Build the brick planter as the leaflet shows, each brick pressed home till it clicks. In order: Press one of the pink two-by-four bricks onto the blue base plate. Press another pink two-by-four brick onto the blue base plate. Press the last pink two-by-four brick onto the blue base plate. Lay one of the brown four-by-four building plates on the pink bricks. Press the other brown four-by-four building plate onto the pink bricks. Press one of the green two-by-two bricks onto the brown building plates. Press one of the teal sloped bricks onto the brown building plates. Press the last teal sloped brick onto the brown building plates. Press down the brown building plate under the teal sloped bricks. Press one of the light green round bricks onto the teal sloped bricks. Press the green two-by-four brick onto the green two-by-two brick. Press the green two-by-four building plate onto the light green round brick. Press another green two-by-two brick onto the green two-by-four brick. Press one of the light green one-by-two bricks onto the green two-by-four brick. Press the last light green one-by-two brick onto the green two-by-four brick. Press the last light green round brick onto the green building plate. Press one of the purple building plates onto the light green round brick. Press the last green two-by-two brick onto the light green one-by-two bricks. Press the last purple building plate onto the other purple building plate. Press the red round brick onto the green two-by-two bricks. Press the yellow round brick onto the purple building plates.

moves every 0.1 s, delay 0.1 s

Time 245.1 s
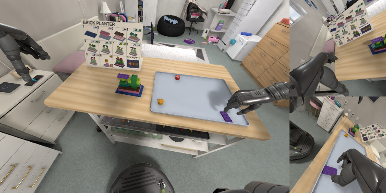C550 R609597312498600499402498522029t515517624i515577626m506544574r490541566l478539560e639554235 L415546315500600500522500402096t515512623i521394624m504394625r487393622l472396602e377550252 E489540

R500499499500520501500
R499500499500520501500
R499500499500520501500e498503483
R500500499499520501500
R500499500499520502500
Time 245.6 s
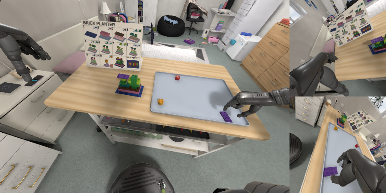C550 R609598312496600499416497554029t515516624i515577626m506544574r490541566l478539560e638555227 L415547315500600500522500402096t515512623i521394624m504394625r487393622l472396602e377550252 E489540

R500500500499520501500
R499500500500520501500
R499500499499519501500
R500500499499519501500
R500500499499520501500
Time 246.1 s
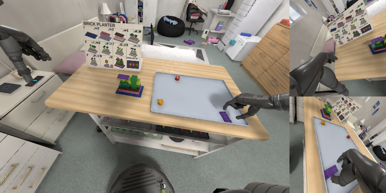C550 R609598312493600499438497579029t515516624i515577626m506544574r490541566l478539560e637554219 L415547316500600500522500402096t515512623i521394624m504394625r487393622l472396602e377550252 E489540

R499500500499520501500e497497488
R499499500499520501500
R499499500499520501500
R500500499498520501500
R500500499498518501500
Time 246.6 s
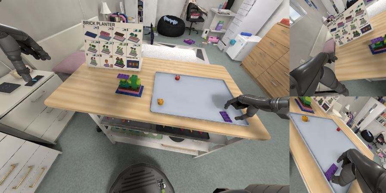C550 R609598312491600499469498595029t515516624i515577626m506544574r490541566l478539560e636551214 L415546315500600500522500402096t515512623i521394624m504394625r487393622l472396602e377550252 E489540

R500500500498516501500
R499500500499513501500
R499499500499509500500
R499499499500505500500
hold
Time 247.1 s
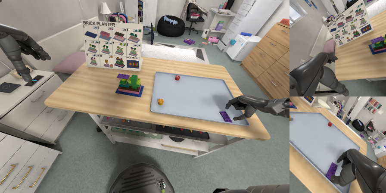C550 R609599312490599499491500600029t515516624i515577626m506544574r490541566l478539560e635548212 L415546315500600500522500402096t515512623i521394624m504394625r487393622l472396602e377550252 E489540

R500500500500501500500
hold
R499499500
R499499499
R500504500500501500500
R500510500500502500500e500503501
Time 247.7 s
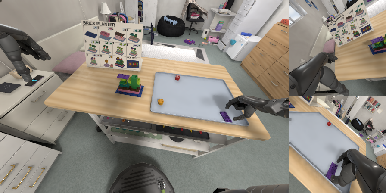C550 R609599312490599499492500600029t515516624i515577626m506544574r490541566l478539560e635548212 L415546315500600500522500402096t515512623i521394624m504394625r487393622l472396602e377550252 E489540

R500513500
R499512500
R500510500
R500508500
hold
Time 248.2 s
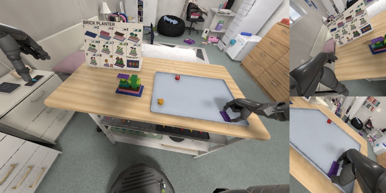C550 R609604312490599499494500600029t515516624i515577626m506544574r490541566l478539560e636548213 L415546315500600500522500402096t515512623i521394624m504394625r487393622l472396602e377550252 E489540

hold
Rt500506500i500494500
R500503499
Ri500494499
Ri500493500
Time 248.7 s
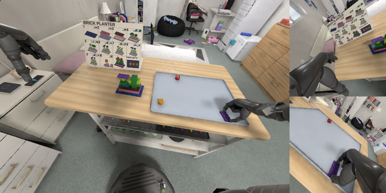C550 R609605312490599499494501600027t515516624i515573626m506544574r490541566l478539560e636548213 L415546315501600500522500402096t515512623i521394624m504394625r487393622l472396602e377550252 E489540

Rt500505500i500494500
hold
Rt500505500i500494500
Rt500506500i500494500
Ri500494500
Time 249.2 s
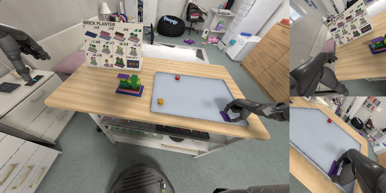C550 R609604312490599499494501600022t515518625i515566626m506544574r490541566l478539560e636548213 L415546315501600500522500402096t515512623i521394624m504394625r487393622l472396602e377550252 E489540

Rt500507500i501493500
Rt500508500i501493500
Ri501493500
Rt500509499i501493499
Rt500511499
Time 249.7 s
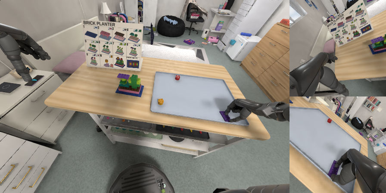C550 R609604312490599499494501600016t515518625i516556626m506544574r490541566l478539560e636548214 L415546315501600500522500402096t515512623i521394624m504394625r487393622l472396602e377550252 E489540

hold
Rt500507500
Rt500507499i500497499m500500499
Rt500510498i500494498m500500497r500500498l500500498
Rt500509498i501492498r500500497l501500497
